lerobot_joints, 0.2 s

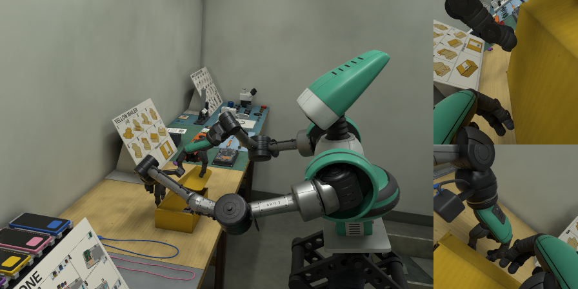R joints 78 19 -53 109 32 -107 59, 538 -8 972, 7 0 -100, 100 1 7, 51, tips 15 13 124, 24 79 125, 6 79 126, -10 40 66, -21 39 60. L joints 78 14 -47 53 85 -76 -53, 647 16 858, -1 -13 -99, -19 97 -13, 28, tips 15 -25 124, 24 -68 125, 6 -69 125, -10 -41 66, -21 -39 59. Torso joints 178. Base. Camera 204 1251 1540, 18 -92 -33, -97 -22 6
{"right_j1.pos": 77.9, "right_j2.pos": 18.7, "right_j3.pos": -53.4, "right_j4.pos": 109.2, "right_j5.pos": 32.4, "right_j6.pos": -107.1, "right_j7.pos": 59.0, "right_grip.pos": 53, "right_thumb_x.pos": 14.8, "right_thumb_y.pos": 13.5, "right_thumb_z.pos": 123.9, "right_index_x.pos": 23.7, "right_index_y.pos": 79.5, "right_index_z.pos": 125.3, "right_middle_x.pos": 6.0, "right_middle_y.pos": 79.4, "right_middle_z.pos": 125.7, "right_ring_x.pos": -9.8, "right_ring_y.pos": 40.3, "right_ring_z.pos": 66.0, "right_little_x.pos": -21.0, "right_little_y.pos": 39.3, "right_little_z.pos": 59.8, "left_j1.pos": 77.9, "left_j2.pos": 13.6, "left_j3.pos": -47.0, "left_j4.pos": 53.4, "left_j5.pos": 84.9, "left_j6.pos": -75.9, "left_j7.pos": -53.4, "left_grip.pos": 29, "left_thumb_x.pos": 15.4, "left_thumb_y.pos": -25.0, "left_thumb_z.pos": 124.2, "left_index_x.pos": 23.8, "left_index_y.pos": -68.2, "left_index_z.pos": 125.5, "left_middle_x.pos": 6.1, "left_middle_y.pos": -68.5, "left_middle_z.pos": 125.1, "left_ring_x.pos": -9.6, "left_ring_y.pos": -40.6, "left_ring_z.pos": 66.3, "left_little_x.pos": -20.9, "left_little_y.pos": -38.8, "left_little_z.pos": 59.3, "t1.pos": 177.9, "forward.pos": 0.0, "left.pos": 0.0, "turn_left.pos": 0.0}

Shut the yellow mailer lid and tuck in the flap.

{"right_j1.pos": 76.0, "right_j2.pos": 19.9, "right_j3.pos": -55.0, "right_j4.pos": 110.4, "right_j5.pos": 29.9, "right_j6.pos": -104.8, "right_j7.pos": 59.8, "right_grip.pos": 53, "right_thumb_x.pos": 15.5, "right_thumb_y.pos": 13.7, "right_thumb_z.pos": 123.9, "right_index_x.pos": 23.7, "right_index_y.pos": 79.6, "right_index_z.pos": 125.3, "right_middle_x.pos": 6.4, "right_middle_y.pos": 79.4, "right_middle_z.pos": 125.6, "right_ring_x.pos": -9.8, "right_ring_y.pos": 40.2, "right_ring_z.pos": 65.6, "right_little_x.pos": -21.7, "right_little_y.pos": 39.4, "right_little_z.pos": 59.4, "left_j1.pos": 78.0, "left_j2.pos": 13.6, "left_j3.pos": -46.9, "left_j4.pos": 53.2, "left_j5.pos": 84.9, "left_j6.pos": -76.0, "left_j7.pos": -53.6, "left_grip.pos": 30, "left_thumb_x.pos": 15.5, "left_thumb_y.pos": -24.9, "left_thumb_z.pos": 124.2, "left_index_x.pos": 23.9, "left_index_y.pos": -68.3, "left_index_z.pos": 124.8, "left_middle_x.pos": 6.1, "left_middle_y.pos": -68.5, "left_middle_z.pos": 125.0, "left_ring_x.pos": -9.7, "left_ring_y.pos": -40.6, "left_ring_z.pos": 66.5, "left_little_x.pos": -20.6, "left_little_y.pos": -38.8, "left_little_z.pos": 59.3, "t1.pos": 177.8, "forward.pos": 0.0, "left.pos": 0.0, "turn_left.pos": 0.0}
